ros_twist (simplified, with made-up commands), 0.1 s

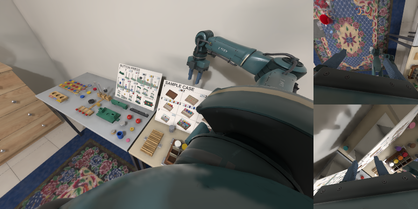R 325 -600 1092, -1 0 -100, -97 25 1, 48. L 373 339 1128, 0 0 -100, 0 -100 0, 110. Base. Head -45 43. Camera 88 -58 1404, 52 -52 -68, -71 -71 0

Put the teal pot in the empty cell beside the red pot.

right_twist: {linear: {x: 0.000, y: 0.000, z: 0.000}, angular: {x: 0.00, y: 0.00, z: 0.00}}
right_gripper: {position: 0.048}
left_twist: {linear: {x: 0.000, y: 0.000, z: 0.000}, angular: {x: 0.00, y: 0.00, z: 0.00}}
left_gripper: {position: 0.110}
cmd_vel: {linear: {x: -0.097, y: -0.081}, angular: {z: 0.55}}
head: {pan: 0.00, tilt: 0.00}
